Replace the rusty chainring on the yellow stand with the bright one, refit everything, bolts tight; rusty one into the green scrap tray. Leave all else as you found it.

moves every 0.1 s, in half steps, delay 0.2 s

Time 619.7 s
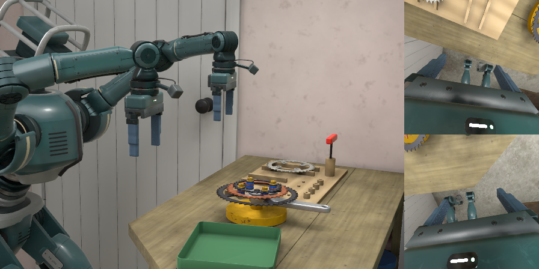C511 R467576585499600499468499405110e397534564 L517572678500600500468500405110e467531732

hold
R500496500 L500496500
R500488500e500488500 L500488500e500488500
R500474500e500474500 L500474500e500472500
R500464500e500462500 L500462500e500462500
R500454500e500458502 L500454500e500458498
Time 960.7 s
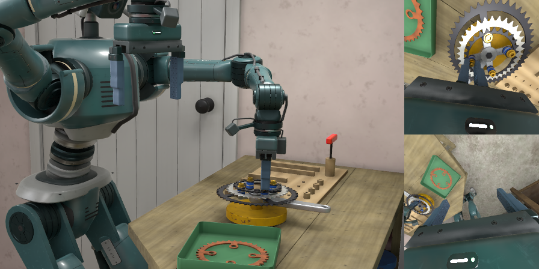C511 R476535505499600500425500434110e406502516 L540600591500600500532500595012e532537665

L500500498500600500500
L500500500500592500500
L500500500498570500500
L500500500498546500510e502498502
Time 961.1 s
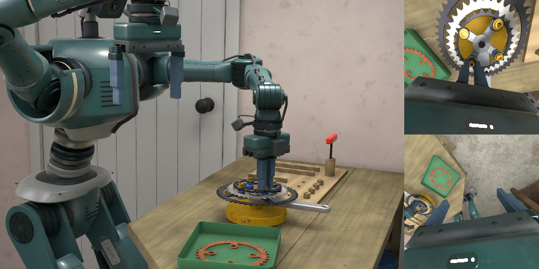C511 R476535505499600500425500434110e405502516 L540600591500600500588499548012e532538665

Re500504498 L500500500500522500508
hold
hold
L500498498500498500500
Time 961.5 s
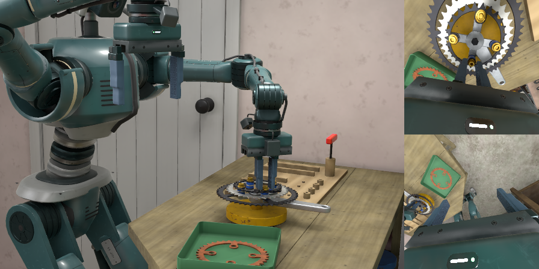C511 R476536505499600500425500433110e405502516 L540600591501600500596499528020e532538665

L500500500500486500500
L500500500500468500500e500496502
L500500500500440500500
L500500500500416500500e500496502
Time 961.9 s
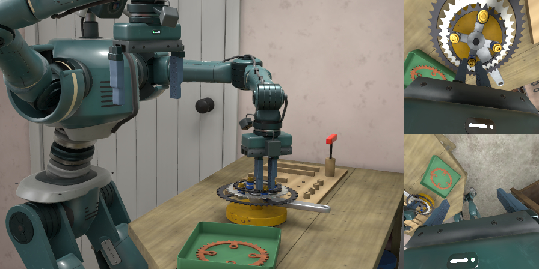C511 R476535505499600500425500434110e406503516 L540600591500600500592500539020e532538665

L500500500500404500500
L500500500500400500500e500496502
L500500500500398500500
L500500500500398500500e500496502
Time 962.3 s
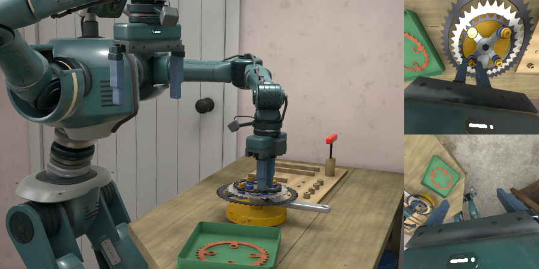C511 R476535505499600500425500434110e405502516 L540600591500600500546500589020e532537665

L500500500500398500500
L500500500500396500500e500496502
L500500500500396500500
L500500500500398500500e500496502
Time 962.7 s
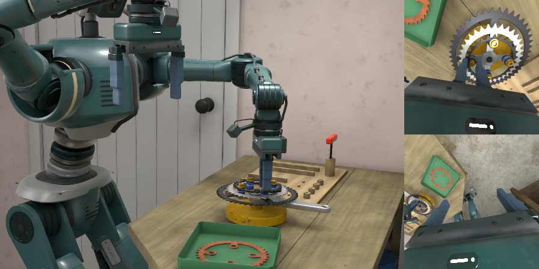C511 R476535505499600500425500434110e405502516 L540600591501600500470500595020e532537665

L500500500500398500500
L500500500500398500500e498492498
L500500500500398502500
L500498500500398502500
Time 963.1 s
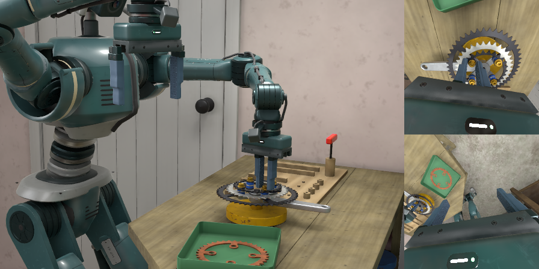C511 R476535505499600500425500434110e405502516 L540600591501600500416501555020e532536665

L500498500500398500500e500494500
L500502502500398500500
L500502500500398500500
L500502500500398500500e499492496
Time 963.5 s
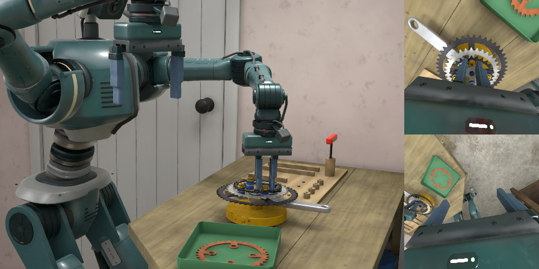C511 R476535505500600500425500433110e406502516 L540600591500600500404500471020e532535665

L500500500500398500500
L500498500500398500500
L500498500500396500500
L500500500500396500500e500494502
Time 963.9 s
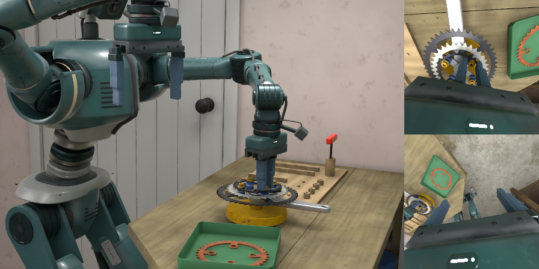C511 R476535505499600500425500434110e406503516 L540600591501600500452500412020e532534664

L500500500500398500500
L500500500500398500500e498490498
L500502500500398500500
L500500500498398500500
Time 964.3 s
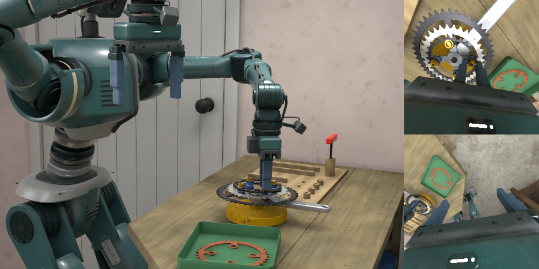C511 R476536505499600500425500434110e406503516 L540600591500600500528500404020e532533664

L500500500498400500500e500492502
L500500500500408500500
L500500500500430500500
L500500500500456500500
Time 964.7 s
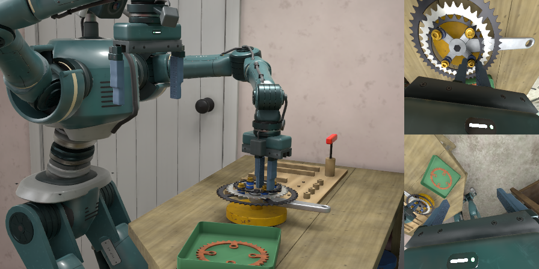C511 R476535505499600500425500434110e406503516 L540600591501600500585499448020e532531664

L500500500500478500500
hold
hold
hold
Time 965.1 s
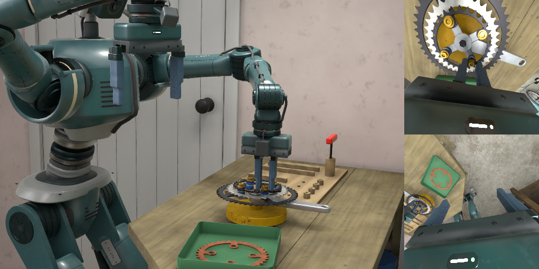C511 R476535505499600500425500434110e406503516 L540600591501600500594499467020e532531664

L502498502500502500480
hold
L500500500500500500500
hold
L500500500500502500500
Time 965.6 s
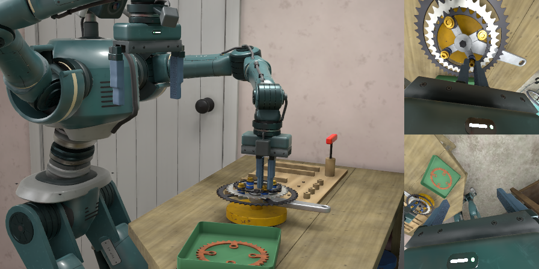C511 R476535505499600500425500434110e406503516 L540600591500600500594500467012e532531664

L500500500500514500500
L500500500500532500500
L500500500500560500500e500498502
L500500500500584500500
L500500500500596500500
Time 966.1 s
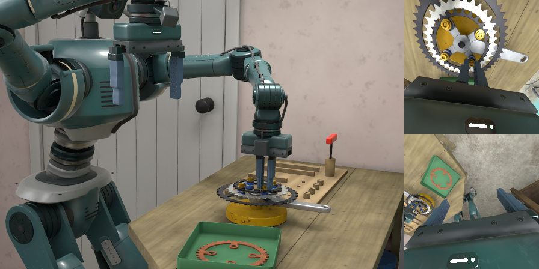C511 R476535505499600500425500434110e406503516 L540600591500600500587500450012e532531664

L500500500500600500500e500502500
L500500500500602500500
L500500500500602500500
L500500500500602500500
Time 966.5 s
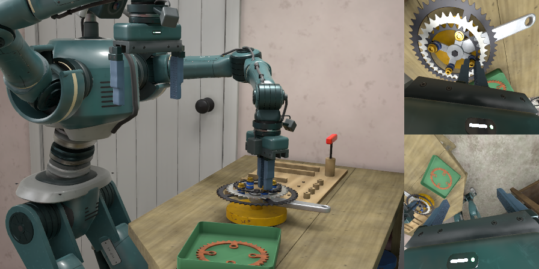C511 R476535505499600500425500434110e406503516 L540600591500600500531500405012e532532664

L500500500500602500500e500502500
L500500500500602500500
L500500500500604500500
L500500500500604500500e500502500
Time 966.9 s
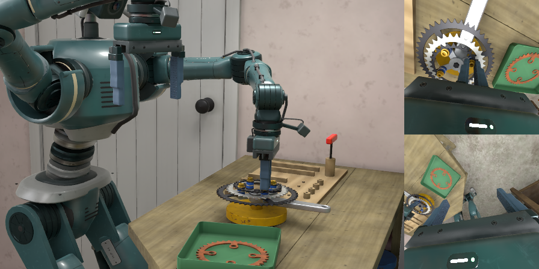C511 R476535505499600500425500434110e406503516 L540600591500600500456500410012e532534664

L500500500500602500500
L500500500500602500500
L500500500500602500500
L500500500500602500500e500502500
